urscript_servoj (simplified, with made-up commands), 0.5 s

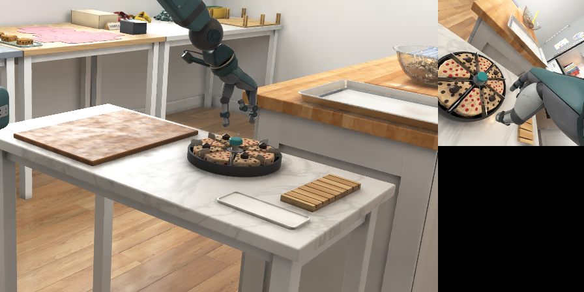R joints 42 45 89 8 -7, 561 -433 138, -4 -6 -100, 81 -59 1, 40, tips 15 9 124, 15 84 126, 6 44 74. Torso joints 670. Base. Camera -882 -834 534, 91 28 -30, 32 -94 8
servoj([0.7291, 0.7861, 1.5558, 0.1420, -0.1213])
rq_move(150)
set_thumb([0.015, 0.009, 0.124])
set_index([0.015, 0.084, 0.126])
set_middle([0.006, 0.044, 0.074])
set_torso([0.670])
set_base([0.000, 0.000, 0.0000])

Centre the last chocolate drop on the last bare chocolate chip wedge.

servoj([0.7363, 0.6497, 1.6882, 0.1626, -0.0244])
rq_move(146)
set_thumb([0.015, 0.008, 0.124])
set_index([0.015, 0.085, 0.125])
